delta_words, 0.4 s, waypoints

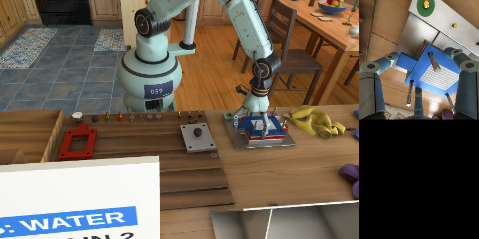R 302 617 739, 1 100 1, 100 -1 10, 110, tips 0 -55 148, 60 30 147, -59 32 147. Base. Camera 681, 3 63 77, 100 -5 0

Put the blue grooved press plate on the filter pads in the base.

R down 3 tipaway 0 close 15t500501500i479496501m519493501 B500500500
